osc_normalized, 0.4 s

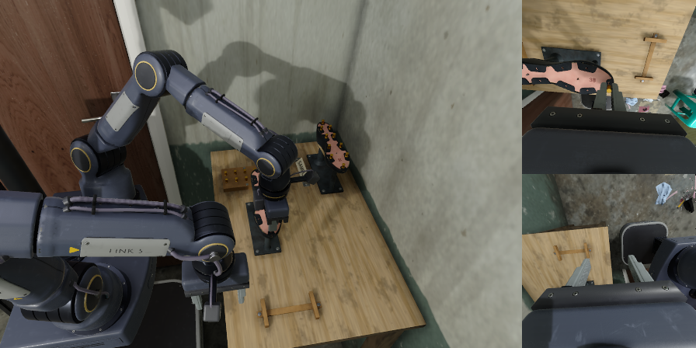R 356 -258 230, 0 0 -100, -100 0 0, 70. L 495 -67 191, 0 0 -100, 0 -100 0, 8. Base. Camera 379 -559 869, 12 70 -71, 99 -16 1

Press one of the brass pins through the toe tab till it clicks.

[0.000, 0.000, 0.000, 0.000, 0.000, 0.000, -0.27, 0.001, -0.003, -0.079, 0.000, 0.000, 0.000, 1.00, 0.000, 0.000, 0.000]
